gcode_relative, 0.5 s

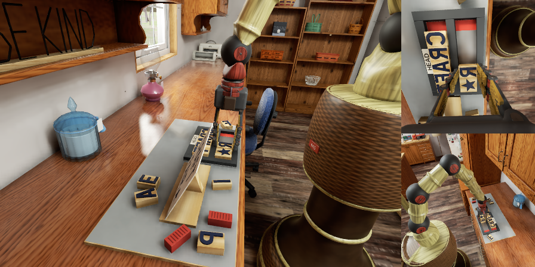R 525 29 49, 1 -1 -100, -97 24 -1, 49. Camera 656 652 396, -7 -89 -45, -100 6 4

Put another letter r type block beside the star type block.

G91 G1 X0.9 Y0.3 Z-1.5 A0.0 B0.8 C0.1 S63.8
